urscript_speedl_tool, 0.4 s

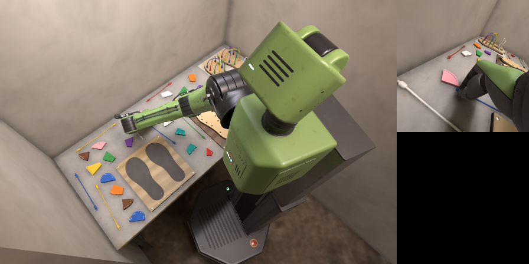R -261 1087 671, -14 98 16, 58 -5 81, 0, tips 15 39 125, 16 56 126, 6 44 70, -10 40 62. Base. Camera 1105, 1 87 49, 100 -1 0

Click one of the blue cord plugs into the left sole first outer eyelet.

speedl(in_tool([0.008, 0.002, -0.044, -0.04, 0.01, -0.01]), a=5)
rq_move(255)
set_thumb([0.000, 0.000, 0.000])
set_index([0.000, 0.000, 0.000])
set_middle([0.000, 0.000, -0.003])
set_ring([0.000, 0.000, 0.000])
set_base([0.000, 0.000, 0.000])
